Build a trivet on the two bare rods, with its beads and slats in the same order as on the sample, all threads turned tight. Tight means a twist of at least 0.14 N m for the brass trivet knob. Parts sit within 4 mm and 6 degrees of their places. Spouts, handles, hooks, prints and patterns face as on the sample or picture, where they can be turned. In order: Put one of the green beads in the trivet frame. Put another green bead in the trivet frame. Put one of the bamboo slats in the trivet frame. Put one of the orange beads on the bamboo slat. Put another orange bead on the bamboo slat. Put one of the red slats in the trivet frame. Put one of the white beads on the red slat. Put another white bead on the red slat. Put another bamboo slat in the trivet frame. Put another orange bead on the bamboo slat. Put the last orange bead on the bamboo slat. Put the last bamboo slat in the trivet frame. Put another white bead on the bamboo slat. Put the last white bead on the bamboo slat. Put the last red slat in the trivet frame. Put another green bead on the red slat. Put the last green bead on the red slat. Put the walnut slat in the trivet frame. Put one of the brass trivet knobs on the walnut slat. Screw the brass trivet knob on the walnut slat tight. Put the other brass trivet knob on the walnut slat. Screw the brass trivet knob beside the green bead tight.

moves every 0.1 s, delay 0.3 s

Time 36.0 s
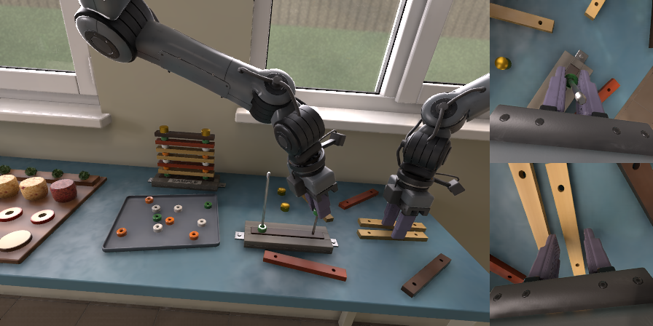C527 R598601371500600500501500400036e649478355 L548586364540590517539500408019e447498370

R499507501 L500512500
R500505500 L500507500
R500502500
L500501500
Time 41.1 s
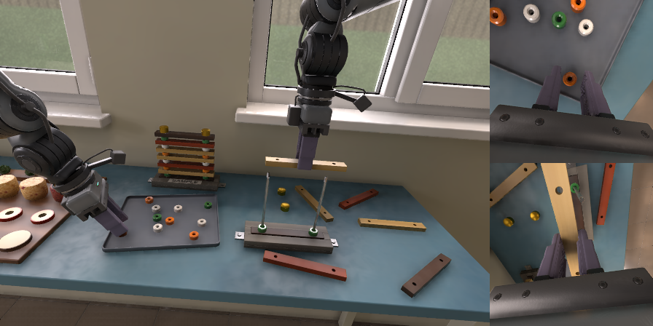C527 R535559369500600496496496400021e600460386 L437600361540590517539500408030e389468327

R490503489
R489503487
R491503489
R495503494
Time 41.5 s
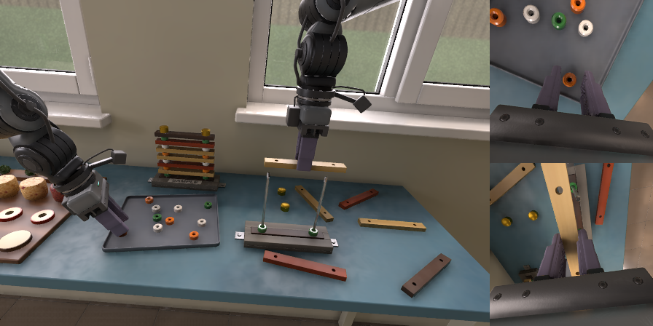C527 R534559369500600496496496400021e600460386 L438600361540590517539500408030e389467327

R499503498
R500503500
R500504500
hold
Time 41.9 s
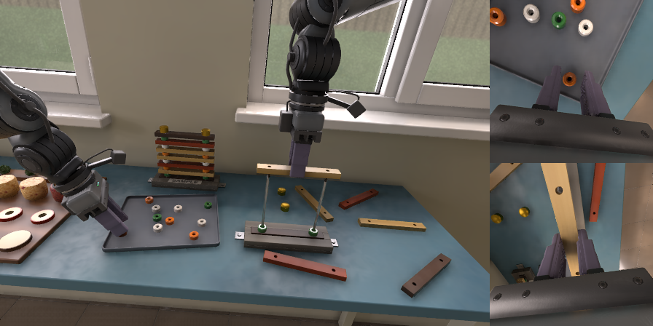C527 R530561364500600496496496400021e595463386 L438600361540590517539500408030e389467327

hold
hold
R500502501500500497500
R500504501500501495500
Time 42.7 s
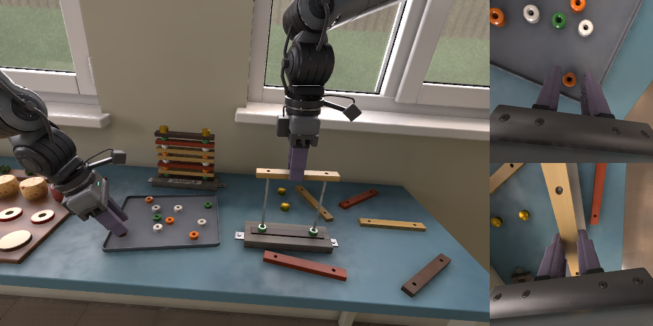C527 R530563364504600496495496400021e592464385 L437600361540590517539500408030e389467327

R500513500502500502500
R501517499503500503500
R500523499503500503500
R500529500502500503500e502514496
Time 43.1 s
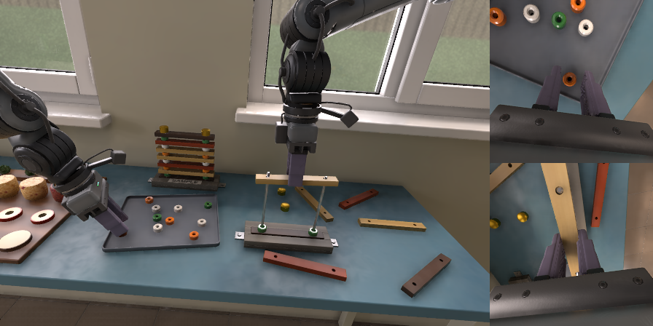C527 R530566364505600496496496400021e591466385 L437600361540590517539500408030e389468327

R500534500
R500536500
R500534500
R500530500 L500501500
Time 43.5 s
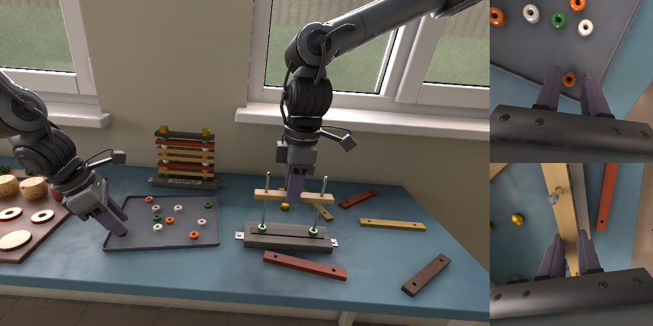C527 R530576364501600500496500400021e592471383 L438600361540590517539500408030e389468327

R500523500 L500505500
R500516500 L501509500
R500510500 L501509500
R500506500 L500506500
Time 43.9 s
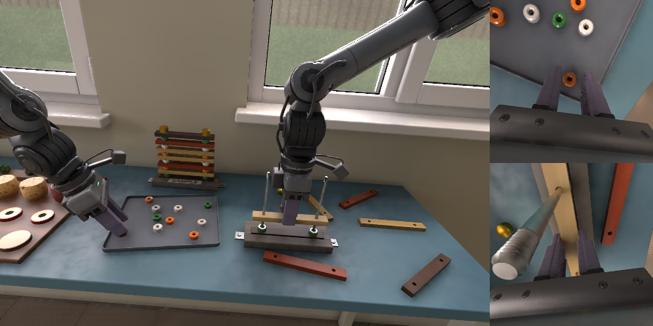C527 R530593364500600500496500400021e590480380 L437600361540590517539500408030e389468327

R500503500 L500503500
hold
hold
R501500500500500500515 L500500500500500500470
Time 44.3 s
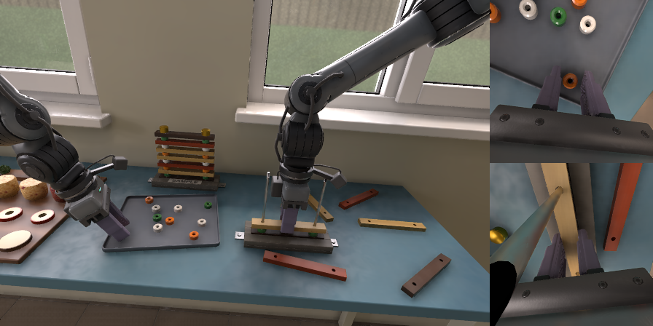C527 R530597364500600500496500400021e589483378 L438603361540590517539500408030e390470328

hold
R500500500
hold
hold
hold
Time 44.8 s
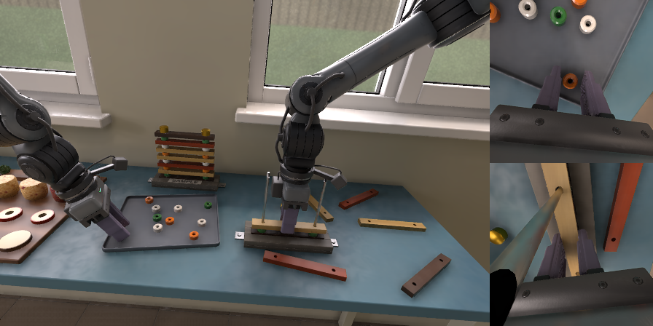C527 R531597364500600500496500400021e590484378 L438603361540590517539500408030e390471328

hold
hold
R500487500e500490505 L503488501
R500472500 L510476501
R499459501 L523469502
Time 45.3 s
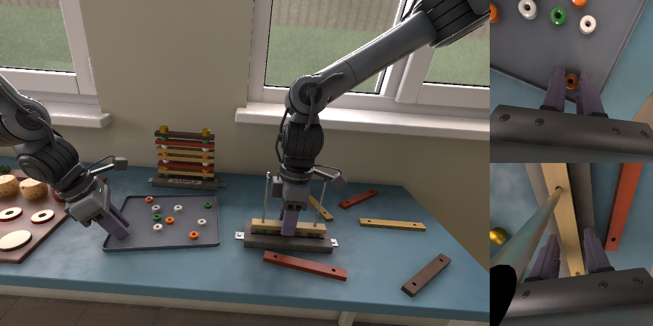C527 R530597364500600500496500400036e589484378 L438603361540590517539500408020e390471328

R500451500 L536468503500500499500
R501447500e505468512 L543469502
R501447500 L545470503500500499500
R504454500 L545470503500500499500
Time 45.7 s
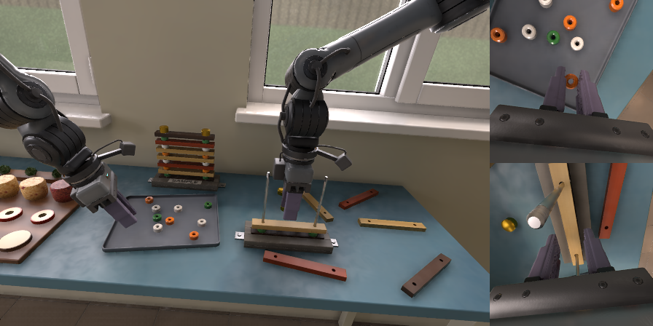C527 R530583364500600500496500400036e591477381 L445593362540590517539500408020e388465326

R510463500 L545471503
R527474500 L546472503500500499500
R543484500 L546472503500500498500
R552491500e551486495 L547471503e507507520
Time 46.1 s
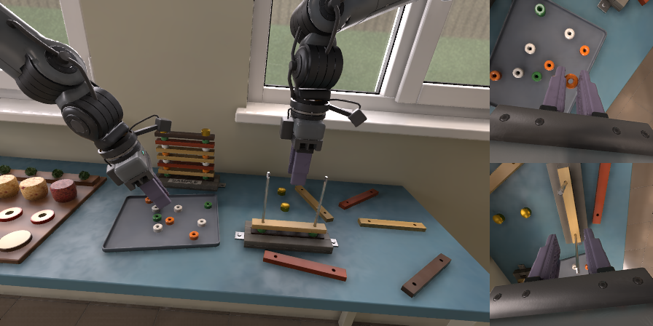C527 R532562364500600500496500400036e595464385 L464579362541589517539500408020e387463326

R554496500e554487490 L546471502
R554498500e556491484 L546473503500500499500
R554498499e557491479 L547476503
R554497499e557490473 L549480503
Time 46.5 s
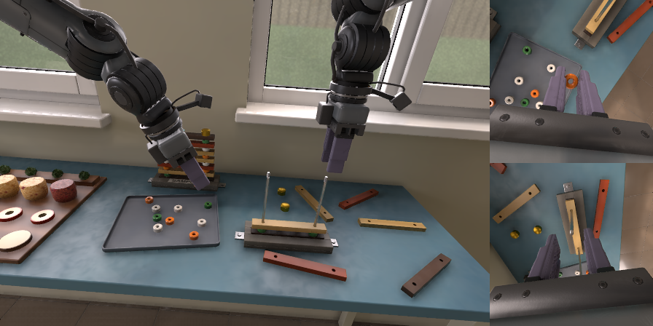C527 R550555363500600500496500400036e611457384 L485567363543589517539499408020e390466332

R554498500e557490467 L551485503500500499500
R552498500e554489463 L553490503
R547498500 L553494504
R535498500 L553498504
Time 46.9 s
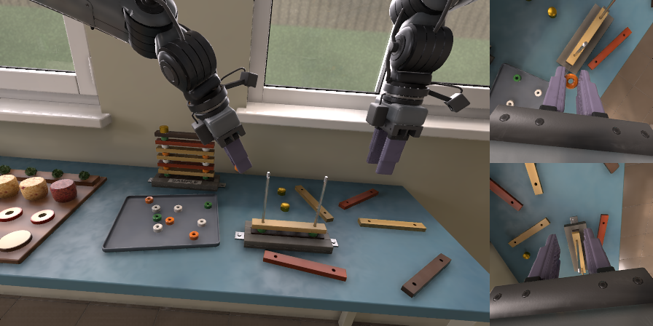C527 R574554362500600500496500400036e636453374 L506557363544588517539499408020e399474347

R523499499 L553500503500500499500
R511500500 L550502503
L545505502
L532508502
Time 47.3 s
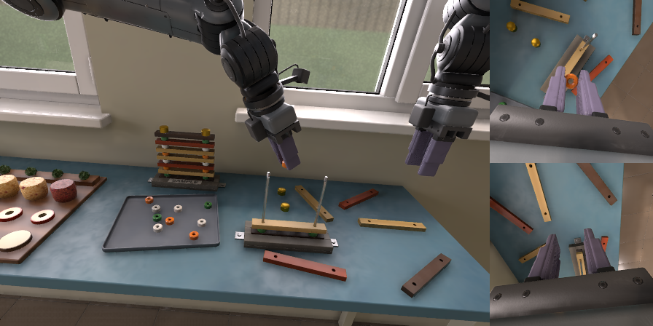C527 R592553361500600500496500400036e656449357 L529555364545588517539498408020e420484365

L519510501500500499500
L507508500
L501506500
L500504500
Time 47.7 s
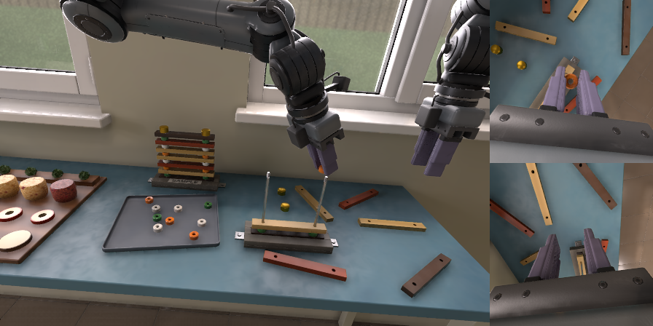C527 R594553361500600500496500400036e658449354 L547557364545587517539498408020e440491373

L500503500
L499503500
L499503500
hold
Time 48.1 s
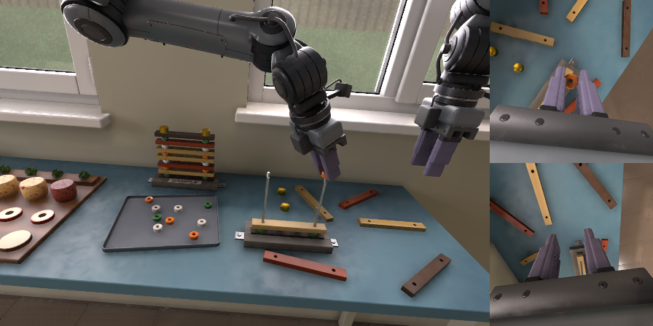C527 R594553361500600500496500400036e658449354 L548560364546587517539497408020e441492372

hold
hold
L499504500
L499510500
L500517500500500502500
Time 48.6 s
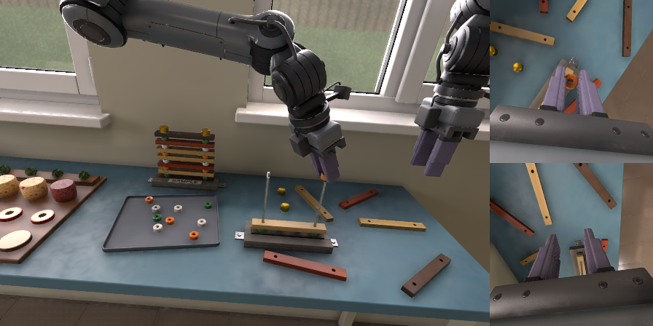C527 R594553361500600500496500400036e658449354 L548561364546587517539497408020e440493372

R500500500 L501523500500500504500
L501531500500500505500
L500538500500500504500
L500540500
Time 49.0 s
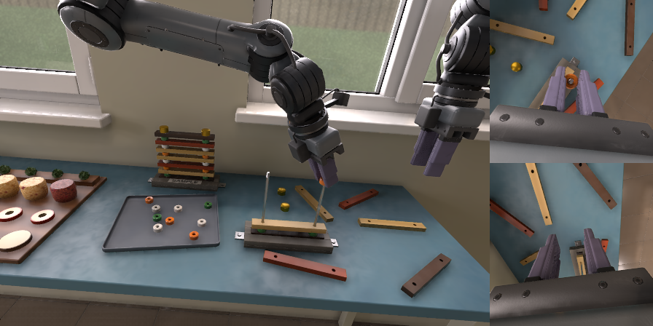C527 R594553361500600500496500400036e658449354 L547564364546587517539497408020e441494371

L500538500
L500531500
L500523500
L500514499
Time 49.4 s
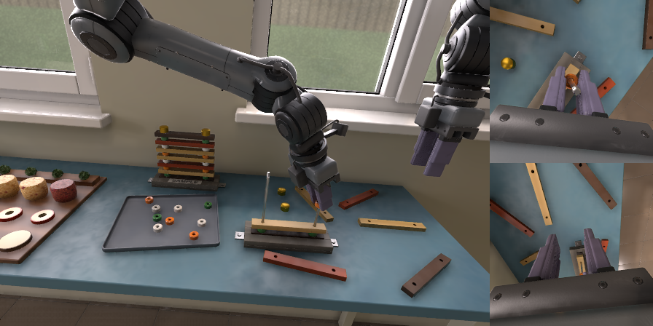C527 R594553361500600500496500400036e658449354 L548581364540590517539500408020e445499368

L500508500500500500510
hold
L499501500
hold
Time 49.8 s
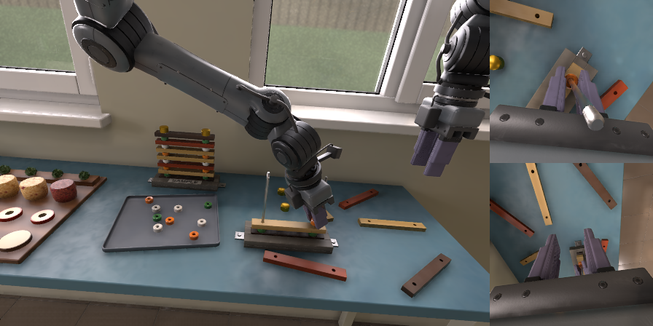C527 R594553361500600500496500400036e658449354 L548591364540590517539500408020e447502366

hold
hold
hold
hold
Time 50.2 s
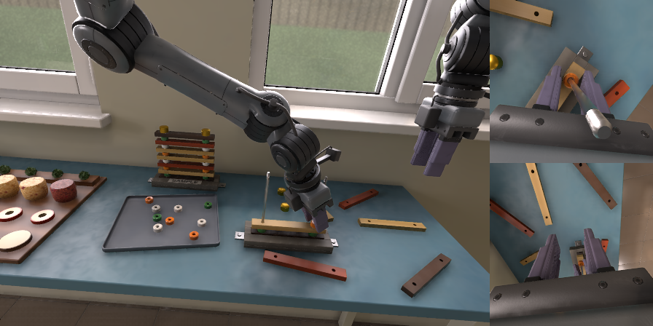C527 R594553361500600500496500400036e658449354 L548592364540590517539500408030e447502366

L500487500
L500472500500500500497
L500459501
L501451500
L501448501e500485513
L499450500e503484515
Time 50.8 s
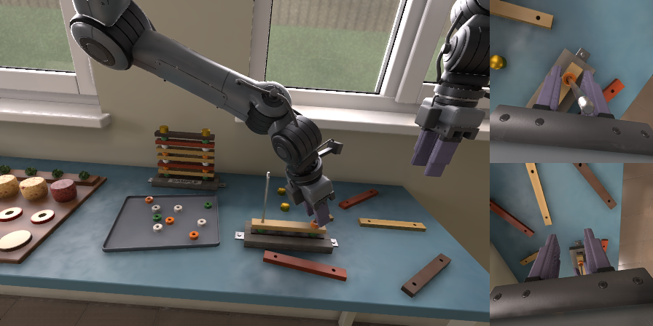C527 R594553361500600500496500400036e658449354 L548586364540590517539500408030e446500367

L492458500
L483469499500498500500
L467481498500495500500
L454491496500492501500
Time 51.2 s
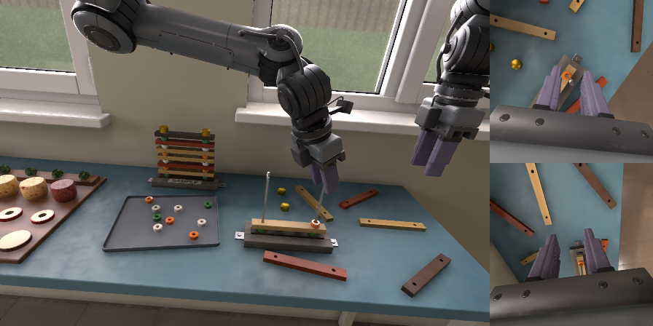C527 R594553361500600500496500400036e658449354 L548565364541590517539500408029e445494372

L447499496500491501500
L447505496499490500500
L448513496499490500500
L451520497500491500500
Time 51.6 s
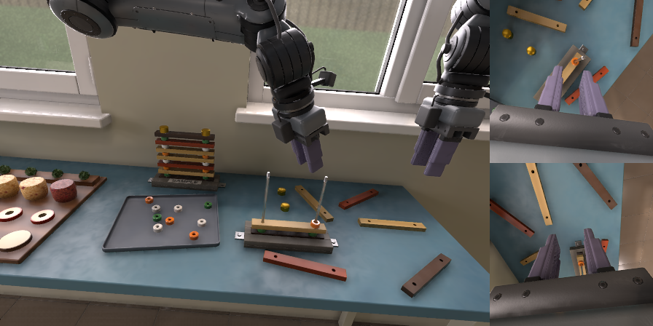C527 R594553361500600500496500400036e659449354 L534555364539590520545500411027e433489371

L456528497500491500500
L460535498500490500500
L463538499501490500500
L464540498501490500500
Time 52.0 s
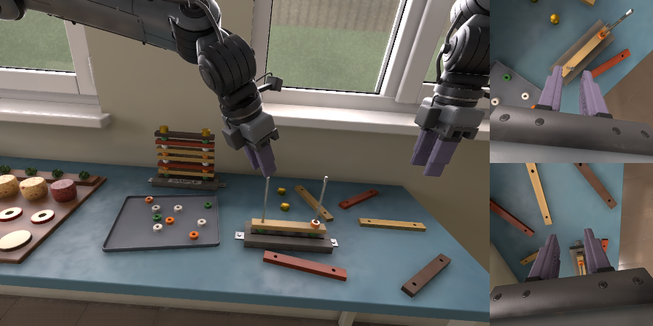C527 R594553361500600500496500400036e659449354 L511560363536590525558500418027e409484354

L465541498501490499500
L466541498501491499500
L469540499500491500500e500506492
L474537499500492500500e503508497
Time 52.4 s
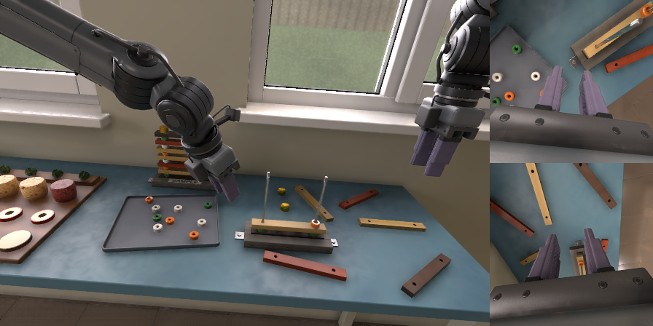C527 R594553361500600500496500400036e658449354 L494576363531590530569500428027e399482339

L483529500500495500500
L491521499
L497511500500499500500
hold
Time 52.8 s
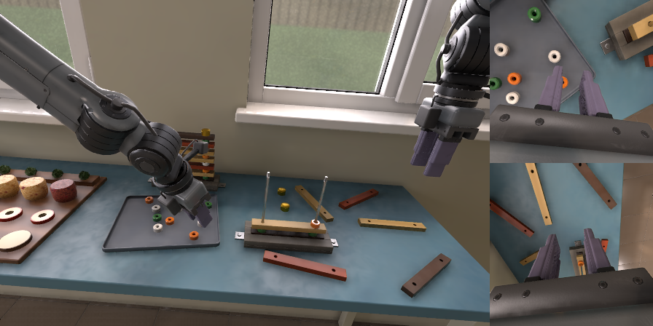C527 R594553361500600500496500400036e658449354 L482592363528590534578500437027e398485335

hold
hold
L500504500
L500509499
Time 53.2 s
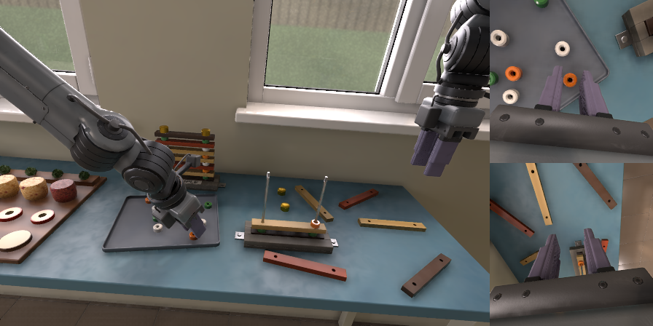C527 R594553361500600500496500400036e658449354 L478600362527590535580500440027e400487334

L501509499
L501506500
L500503500
L500501500
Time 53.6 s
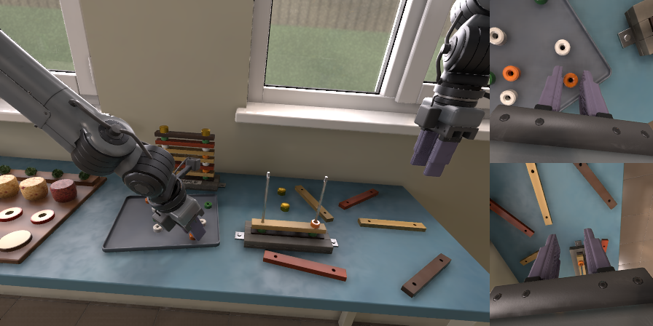C527 R594553361500600500496500400036e658449354 L478602362527590535580500440027e400488334

hold
L500500500500500500473
hold
hold
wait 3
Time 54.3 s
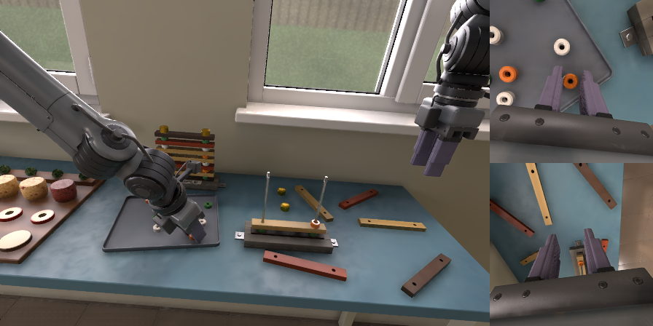C527 R594553361500600500496500400036e658449354 L478603362527590535580500440027e401489335

hold
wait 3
L503487500500501500500
L508473501500503500500
L517463503501507499500
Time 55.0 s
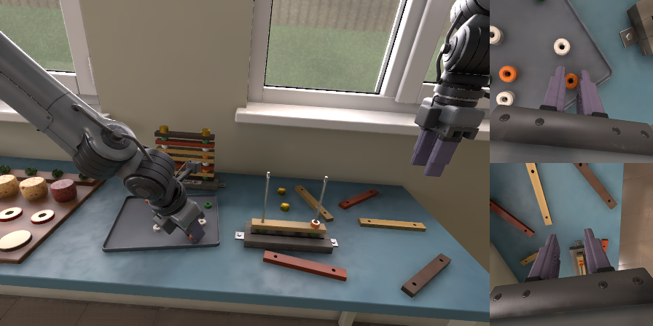C527 R594553361500600500496500400036e658449354 L478603362527590535580500440020e401489335

L528457504501512498500
L534456504500514499500
L535457504500514499500
L535457504500514498500
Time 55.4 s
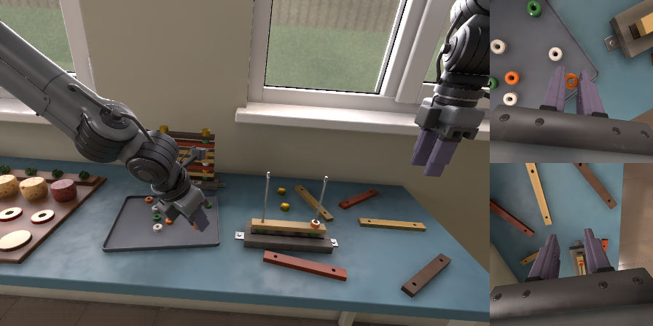C527 R594553361500600500496500400036e658449354 L482593362529590534576500435020e398485335

L536458504500515498500e508492526
L537458505500514498500
L536461505500513498500
L531470503500512499500
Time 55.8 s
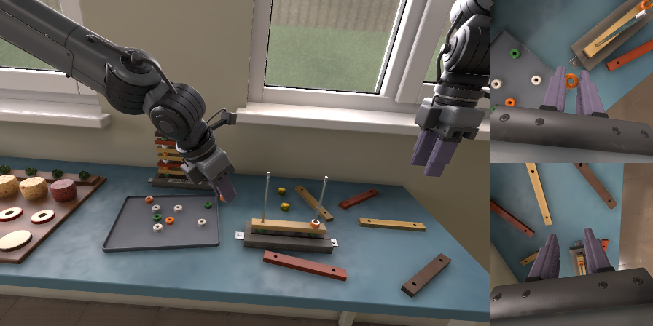C527 R594553361500600500496500400036e658449354 L496576363536589528563499422020e399481340

L525481502500509500500
L517497502500506500500
L509510501
L503511500
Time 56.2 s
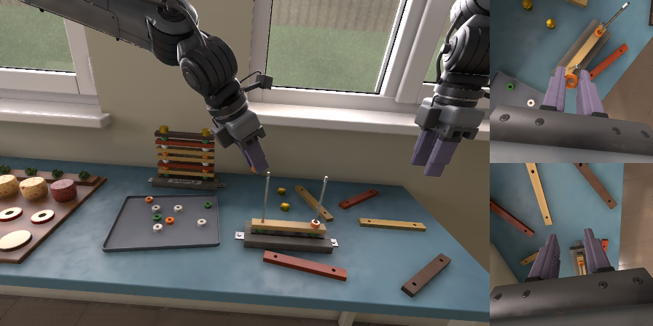C527 R594553361500600500496500400036e658449354 L513557365544587519544498410020e406479354

L501507500500500499500
L500505501
L499504500
L499503499
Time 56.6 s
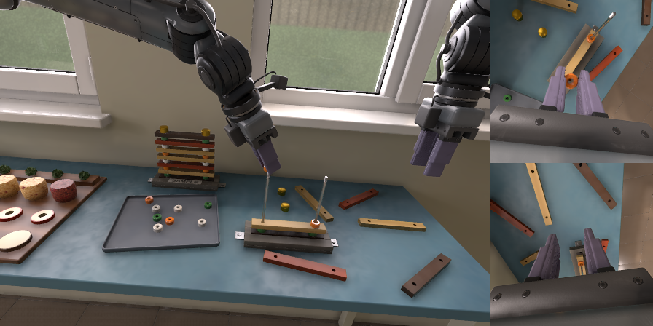C527 R594553361500600500496500400036e658449354 L518559365545588517539498408020e410481357

hold
L500501500
hold
hold
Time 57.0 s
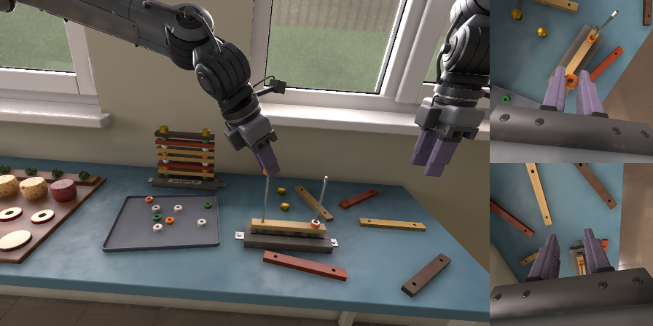C527 R594553361500600500496500400036e658449354 L517560365546587517539497408020e410482356

hold
L499505500
L499510500500500501500
L500516500500500502500
L501523500500500504500
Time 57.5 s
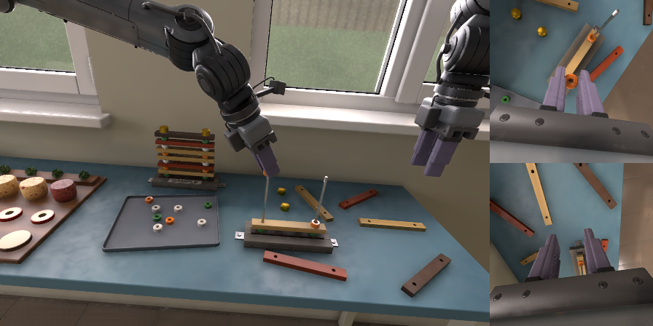C527 R594553361500600500496500400036e658449354 L517561365546587517539497408020e410482356

L501532500500500504500
L501538500500500503500e512515501
L500540499500500502500e511515499
L499538500e509515496
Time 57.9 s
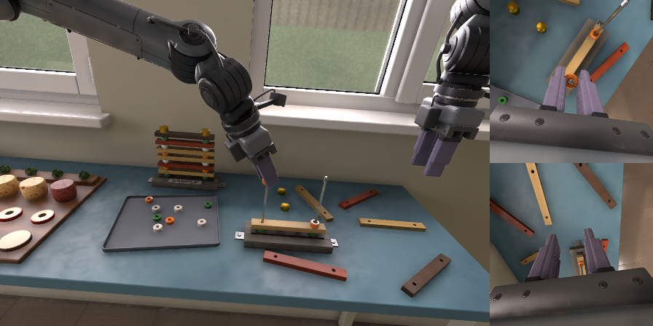C527 R594553361500600500496500400036e658449354 L518568365543589517539498408020e412485356

L499531500e507512496
L500522500
L500514500
L500508500500500500510
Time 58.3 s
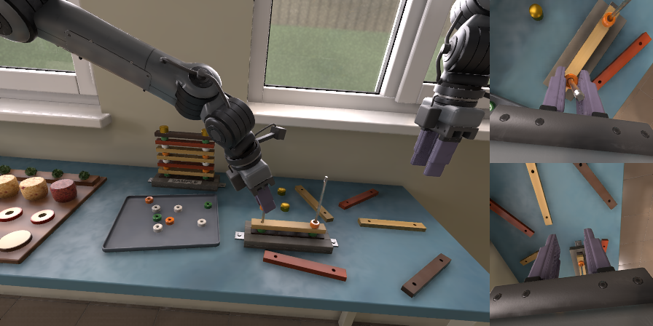C527 R594553361500600500496500400036e658449354 L518583365540590517539500408020e417492356

L500504500
hold
hold
hold
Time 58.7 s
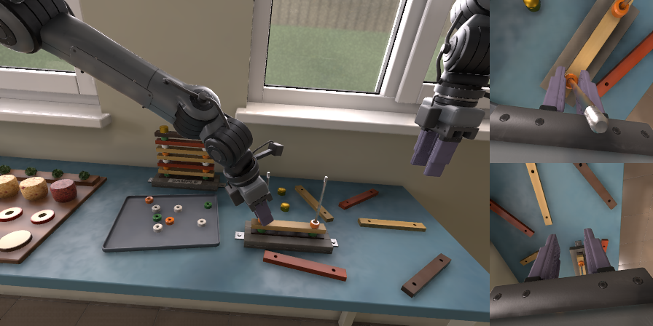C527 R594553361500600500496500400036e658449354 L518592365540590517539500408020e419495355

hold
R497505489500501500500 L495491499
R492512478500503500500e496516503 L487484497
R480521474500504500500e484529512 L469488493
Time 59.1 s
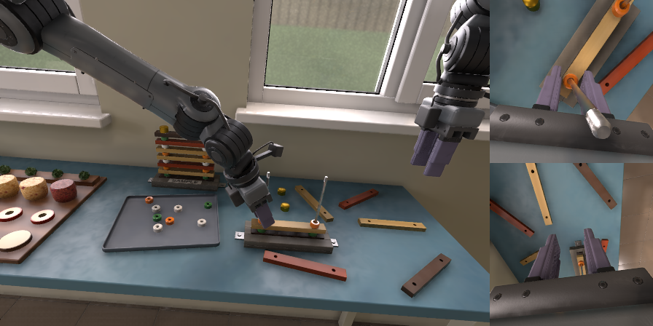C527 R594553361500600500496500400036e658449354 L518592365540590517538500408030e419495355

R468527476500504500500 L454495489
R460531482500504500500 L446500488
R458532489500504500500 L446503490
R457531492500504500500 L451507498
